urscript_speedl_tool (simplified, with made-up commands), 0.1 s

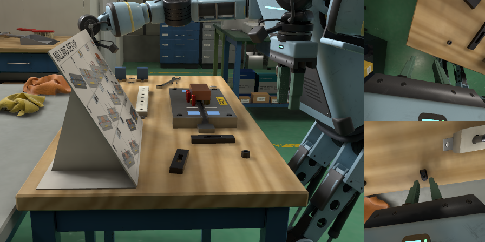R -313 334 1480, -1 100 0, 12 0 -99, 25. L 217 212 838, 0 100 0, -21 0 98, 44. Base. Camera 375, 1 30 95, 100 -2 0

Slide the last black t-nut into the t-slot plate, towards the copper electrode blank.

right: speedl(in_tool([0.003, -0.002, 0.051, 0.00, 0.00, 0.00]), a=5)
right: rq_move(196)
left: speedl(in_tool([0.000, 0.000, 0.000, 0.00, 0.00, 0.00]), a=5)
left: rq_move(152)
set_base([0.000, 0.000, 0.00])
